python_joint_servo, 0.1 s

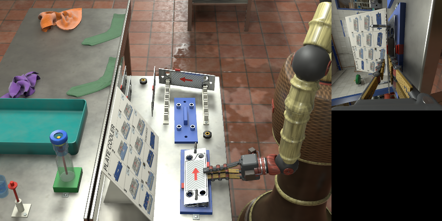R joints -65 37 83 62 -120 80 92, 442 321 900, 98 7 -21, -20 -2 -98, 12. Torso joints 415. Base. Camera 467 1456 2160, 9 -76 -65, -99 -10 -1
arm.servo_j([-1.133, 0.652, 1.454, 1.082, -2.087, 1.389, 1.613])
arm.gripper.move(0.012)
torso.move(0.415)
base.move(0.000, 0.000, 0.000)

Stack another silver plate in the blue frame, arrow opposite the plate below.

arm.servo_j([-1.123, 0.589, 1.452, 1.136, -2.099, 1.315, 1.607])
